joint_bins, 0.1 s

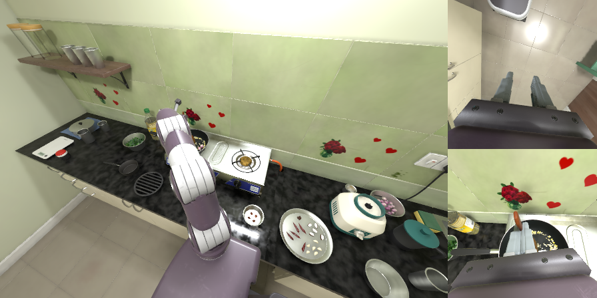R joints 42 27 41 51 -61 32 -101, 458 -684 342, 15 -76 -63, -97 -23 4, 4. L joints 6 12 31 112 0 21 0, 389 220 205, 7 1 -100, -11 99 0, 39. Torso joints 806. Base. Head -69 46. Camera -29 -76 863, 25 -65 -72, -93 -36 0

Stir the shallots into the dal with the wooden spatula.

128 128 128 128 128 128 128 1 128 128 128 128 128 128 128 106 128 128 128 128 128 128
